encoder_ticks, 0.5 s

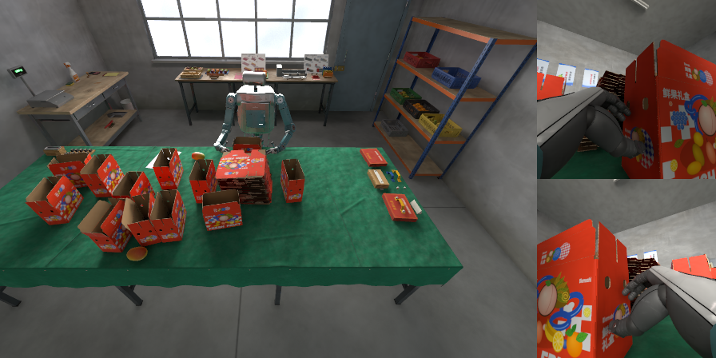R joints 16 12 8 75 114 -53 -60, 551 -191 96, 37 86 -35, 75 -5 66, 52, tips 15 13 125, 21 80 126, 4 81 125. L joints 22 26 -33 80 -18 25 89, 553 88 96, 36 -86 -36, -75 -4 -66, 52, tips 15 -13 125, 22 -80 125, 4 -80 126. Torso joints 287. Base. Camera 2221 151 1322, -74 0 -67, -2 100 1
2233,2184,2134,2899,3340,1444,1364,52,15,13,125,21,80,126,4,81,125,2300,2338,1677,2954,1840,2329,3055,52,15,-13,125,22,-80,125,4,-80,126,287,0,0,2048

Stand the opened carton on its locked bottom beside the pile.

2228,2178,2174,2913,3311,1429,1399,96,21,-19,121,21,105,125,4,106,125,2293,2361,1682,2969,1851,2329,3069,96,20,21,119,21,-105,124,4,-106,125,287,0,0,2048
